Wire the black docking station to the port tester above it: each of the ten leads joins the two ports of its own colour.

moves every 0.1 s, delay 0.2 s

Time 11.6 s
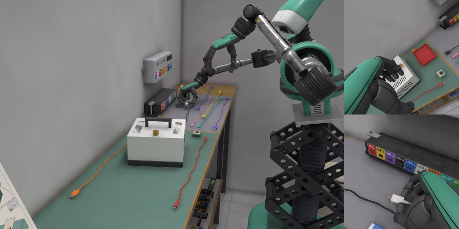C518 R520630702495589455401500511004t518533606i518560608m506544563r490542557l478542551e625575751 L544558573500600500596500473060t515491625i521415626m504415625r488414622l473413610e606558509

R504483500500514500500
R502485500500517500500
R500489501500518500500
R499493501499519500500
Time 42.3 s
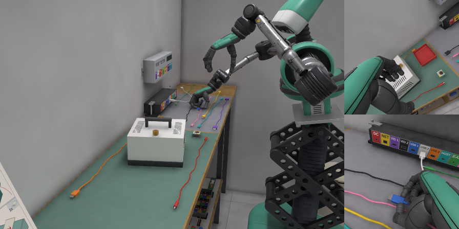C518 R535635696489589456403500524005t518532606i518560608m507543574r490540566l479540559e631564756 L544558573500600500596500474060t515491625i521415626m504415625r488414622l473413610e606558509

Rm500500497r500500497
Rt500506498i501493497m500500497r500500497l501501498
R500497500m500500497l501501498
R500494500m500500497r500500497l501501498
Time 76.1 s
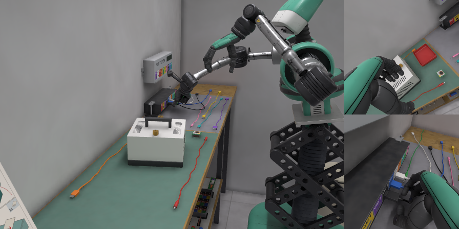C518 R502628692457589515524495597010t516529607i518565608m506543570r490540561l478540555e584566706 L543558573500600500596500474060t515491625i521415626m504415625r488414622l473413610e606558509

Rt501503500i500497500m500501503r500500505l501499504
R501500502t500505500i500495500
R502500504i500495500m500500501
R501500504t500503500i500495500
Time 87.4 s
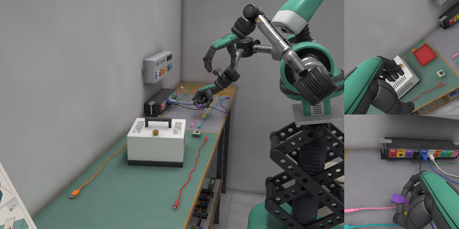C518 R531621661467589469431501573006t518532606i518562608m507544564r490542558l478541552e597557733 L544558573500600500596500474060t515491625i521415626m504415625r488414622l473413610e606558509

R485498515501518499500
R485498512501518499500m500500499r500500499l500501499
R485500512501518499500t500504499
R485499511501519499500
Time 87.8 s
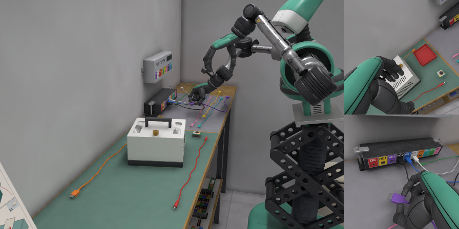C518 R524620669462590479453501588006t518532606i518562608m507544564r490542558l478541552e594557728 L544558573500600500596500474060t515491625i521415626m504415625r488414622l473413610e606558509

R485500511501519499500
R485500511501519499500
R485501512501519499500
R484500512500519499500
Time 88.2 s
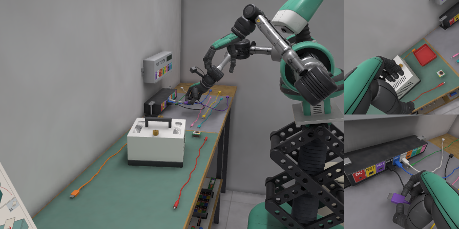C518 R518621674459591491479500598006t518532606i518562608m507544563r490542557l478542552e589558721 L544558573500600500596500474060t515491625i521415626m504415625r488414622l473413610e606558509

R484501511500519499500
R483502511500519499500
R482504512500519499500
R479508512500517499500
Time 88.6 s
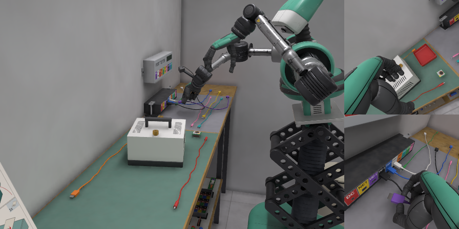C518 R511622679460592502506500600006t518532606i518562608m507544563r490542557l478542552e585561712 L544558573500600499596500474060t515491625i521415626m504415625r488414622l473413610e606558509

R477512511500513499500i501495498
R480512508500507500500t501505498i501494497
R486510506501503500500t501506497i501493497r500501499
R493505503t501507497i501492496m500501499
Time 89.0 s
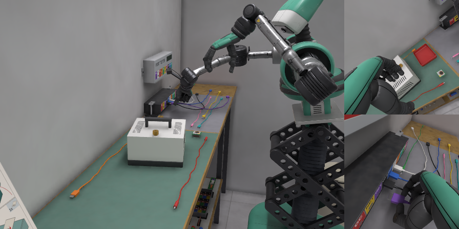C518 R503626684463593509526500597006t518532606i518562608m507544563r490542557l478542552e582565700 L543558573500600499596500474060t515491625i521415626m504415625r488414622l473413610e606558509

R498501501500500501500t500504498i500495497l500500499
Ri501495498
R500500500l501500500
Rm500500501
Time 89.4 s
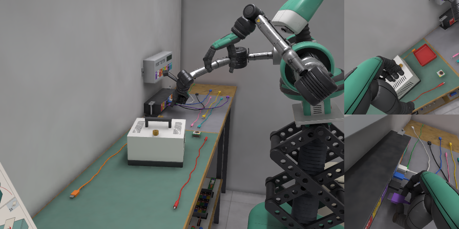C518 R501628685463592510526500596007t518532606i518562608m507545563r490543556l478542551e582566698 L544558573500600500596500473060t515491625i521415626m504415625r488414622l473413610e606558509

R498501500500498500500
R496501501500497500500
R495501502500497500500
R495501502
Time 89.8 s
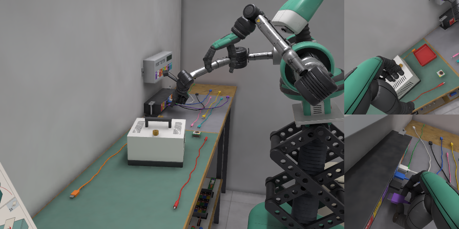C518 R500628685463592509524500597007t518532606i518562608m507545563r490543556l479542551e582566698 L544558573500600500596500473060t515491625i521415626m504415625r488414622l473413610e606558509

R495501502
R496501501t500505498
Rt500506498i501494498
Rt500507497i501493497
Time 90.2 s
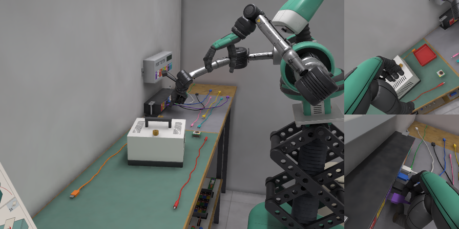C518 R499628685463592509523500597007t518532606i518562608m506545563r490543556l479542551e582566697 L544558573500600500596500473060t515491625i521415626m504415625r488414622l473413610e606558509

Rt500508497i501492497m500500499
Rt501509496i502491496
Rt501510496i502490496
hold
hold
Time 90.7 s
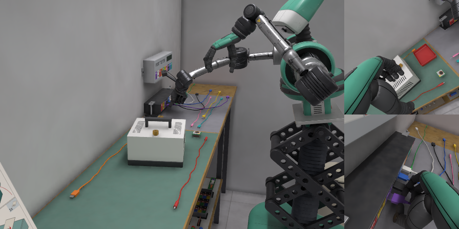C518 R498628685463592509523500597007t518532606i518562608m507545563r490543556l479542551e582566697 L544558573500600500596500473060t515491625i521415626m504415625r488414622l473413610e606558509

R499502501
R501502501
R502501500
R503501500
hold
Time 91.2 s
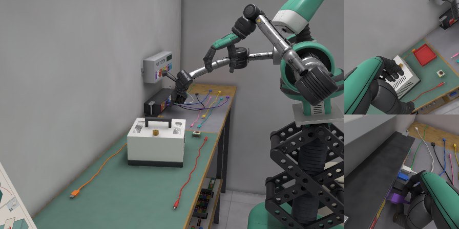C518 R499628685462592509523500597007t518532607i518561608m507545563r490543556l479542551e582566698 L544558573500600500596500474060t515491625i521415626m504415625r488414622l473413610e606558509

Rt500509496i501491496
Rt501508496i501492496
Rt500505497i500495497
Rt501504498
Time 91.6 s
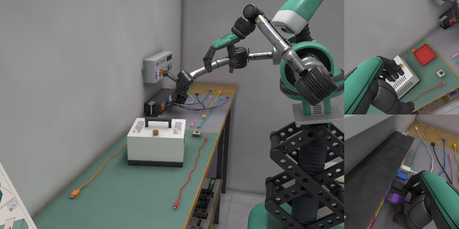C518 R499628685463592509523500597006t518532607i518561608m507545563r490543556l479542551e582566699 L544558573500600500596500474060t515491625i521415626m504415625r488414622l473413610e606558509

Rm500500501
hold
hold
R499500501500501500500
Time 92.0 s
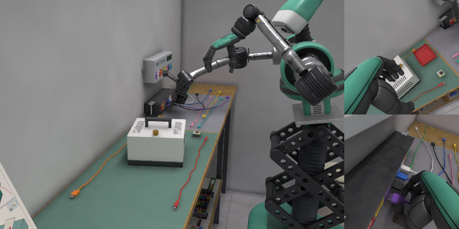C518 R499628685463592509523500597007t518532607i518561608m507545563r490543556l479542551e582566699 L544558573500600500596500473060t515491625i521415626m504415625r488414622l473413610e606558509

R498500502500502501500
R497500502
R496500502
Rt499505498i501495498
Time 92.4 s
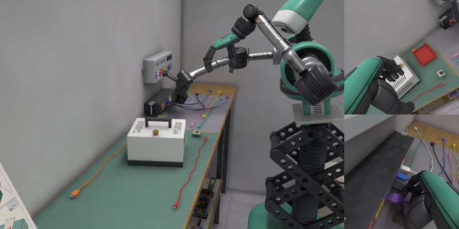C518 R499628686462592510525500597007t518531607i518561608m507545563r490543556l479542551e582566698 L544558573500600500596500473060t515491625i521415626m504415625r488414622l473413610e606558509

Rt499506497i501494497
Rt499507497i501493497
Rt500508496m500500499
R497501501500500500500t501511495i502489495
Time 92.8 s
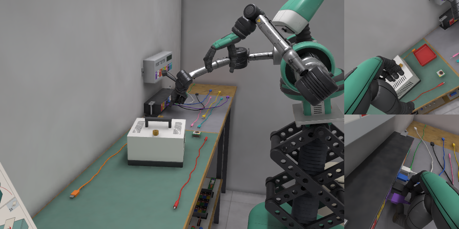C518 R499628686462592510525500597007t518532606i518561608m507545563r490543556l479542551e582566697 L544558573500600500596500473060t515491625i521415626m504415625r488414622l473413610e606558509

R496501501501501502500t502519490i504483490m500499501r500499501l500499501
R496501501502503504500t503524486i505478486m500499501
R495501502503504507500t503524485i505478485r499500500
R494501502504505508500m500500499l500501499e500510493
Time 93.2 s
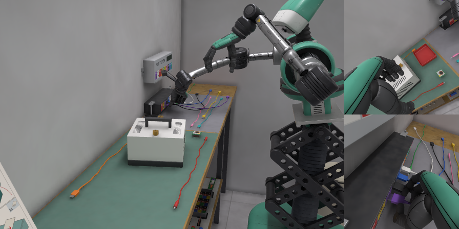C518 R498628686461591511526499596006t518532606i518561608m507545563r490543557l478541551e582566696 L544558573500600500596500473060t515491625i521415626m504415625r488414622l473413610e606558509

R493501503504504507500e500511492
R494502503503503505500t504524485
hold
hold
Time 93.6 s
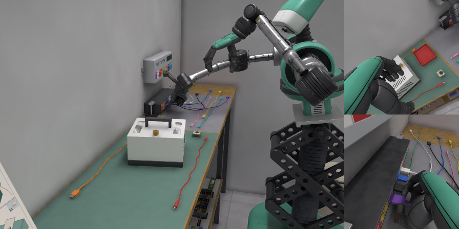C518 R497627686453586519533497595006t516532606i518562608m507545563r489543556l478542551e582569693 L544558573500600500596500474060t515491625i521415626m504415625r488414622l473413610e606558509

hold
hold
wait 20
Ri505477485r500500499
R498501502t504521488i504480488m500500501r500500501l501499501
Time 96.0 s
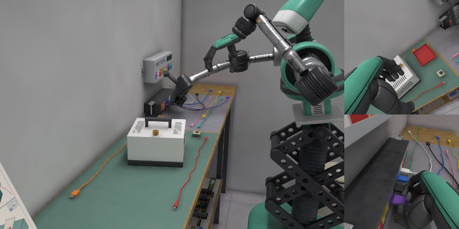C518 R497627686452585520533497594006t516532606i518562608m507545563r489543556l478542551e582570693 L544558573500600500596500473060t515491625i521415626m504415625r488414622l473413610e606558509

R501501500t503512494i502489494m500499505
R503501500500499499500t502500500i500500499m500498508r500499505l501497505
R505501499499498498500t501497501i499503500m500499508r500498508l501498505
R507501500499496496500t501496501i499504500m500500506l500499504e502502511
R508500499499494495500t501496500m500501504l500500502
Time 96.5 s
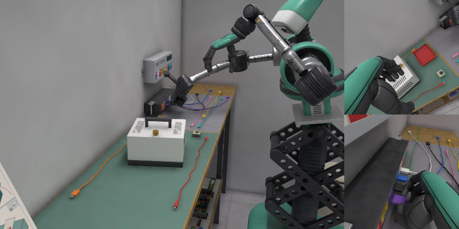C518 R498628686452586520532496595005t517532606i518562608m507543569r490542559l479540554e582569696 L543558573500600500596500473060t515491625i521415626m504415625r488414622l473413610e606558509

R508500499500495495500t501499499i500501500r500500502l500500502
R506500498500497496500
R502500497500498498500t500501500i500499500r500499501
R500500495l501500502
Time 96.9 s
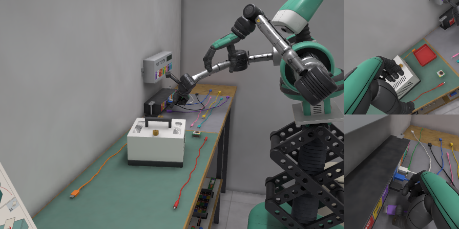C518 R501628685457589516526495597011t518528606i517566608m507544574r490541565l478539557e583569699 L544558573500600500596500473060t515491625i521415626m504415625r488414622l473413610e606558509

R499500496
hold
hold
hold
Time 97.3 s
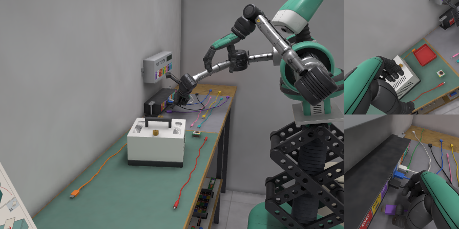C518 R501628683457589515524495597010t518529607i517565608m507544574r490540566l479539559e583569698 L544558573500600500596500474060t515491625i521415626m504415625r488414622l473413610e606558509

R501502499499498500500t500503500i500499500
R502504498498495500500t500505498i501495498m500500499r500500499l500500499
R503508497497492501500t500502500i501498500m500500501r500501500l500499500
R504511496497490501500t500503498i501496498m499500500l500500499
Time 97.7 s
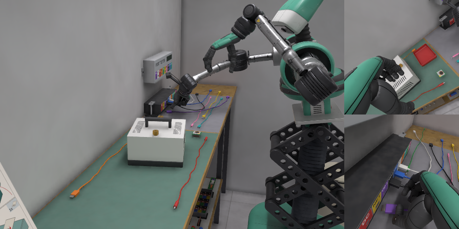C518 R501629683457589513521496598007t518531606i518564608m507544574r490540566l479539559e583570700 L544558573500600500596500473060t515491625i521415626m504415625r488414622l473413610e606558509

R503512497497492501500t501509496i502491496m500500498r500501498l500500498
R501512498498496500500t500499500i500499500m499500500r500500501l501500500
R500511499t500503499i500495499m500500499r500500499l501500499
R500508500t499495503i498505503m500500502r500499501l500500502
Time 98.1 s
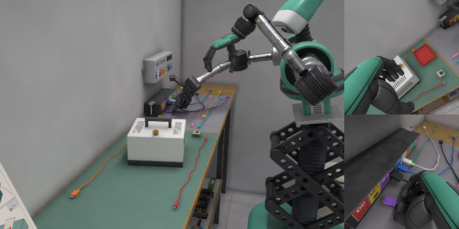C518 R502633682455589505511500599000t518537603i520557605m506544573r490541565l478539558e584571705 L544558573500600500596500473060t515491625i521415626m504415625r488414622l473413610e606558509

R501505500500500500500l500500501
Ri499506503r500500501
R500502501i499504502
hold
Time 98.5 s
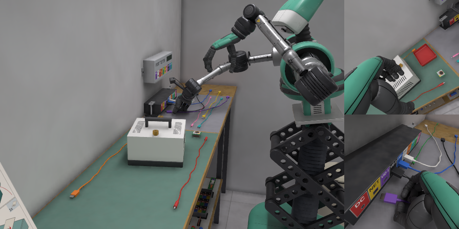C518 R502635681455589505510500599004t517533606i518561608m506544574r490540566l478539559e584572705 L544558573500600500596500474060t515491625i521415626m504415625r488414622l473413610e606558509

hold
Rt500503500i500497500
Rt500505500i500494499
Ri501494499
Ri501494499
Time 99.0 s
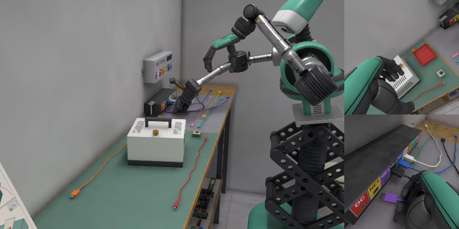C518 R502635681455589505510500599002t517535606i518560609m506544574r490540566l479539560e584572705 L544558573500600500596500474060t515491625i521415626m504415625r488414622l473413610e606558509

Ri501495500
R500500500i500495500
Rt500501500i500495499
Rt500502500i501494499
